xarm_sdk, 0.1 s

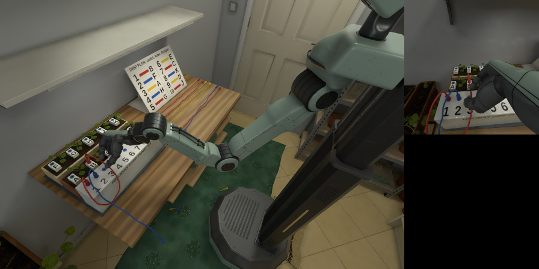R 647 437 1001, 18 56 -81, 94 -34 -2, 14, tips 20 34 149, 20 82 150, 8 53 91, -13 49 79. Base. Camera 174 675 1613, 27 -64 -72, -88 -47 9
arm.set_servo_cartesian([646.8, 437.3, 1000.9, -178.7, -35.9, 69.6])
arm.set_gripper_position(106)
arm.move_thumb(19.5, 33.8, 148.7)
arm.move_index(20.0, 82.0, 149.5)
arm.move_middle(7.7, 52.6, 90.9)
arm.move_ring(-13.3, 48.7, 79.3)
base.move(0.0, 0.0, 0.0)

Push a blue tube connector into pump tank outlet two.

arm.set_servo_cartesian([610.4, 412.9, 1028.2, -179.0, -34.2, 71.1])
arm.set_gripper_position(103)
arm.move_thumb(19.2, 33.3, 148.7)
arm.move_index(20.0, 79.9, 150.5)
arm.move_middle(7.6, 52.3, 90.3)
arm.move_ring(-13.3, 48.5, 79.2)
base.move(0.2, 0.0, 0.0)
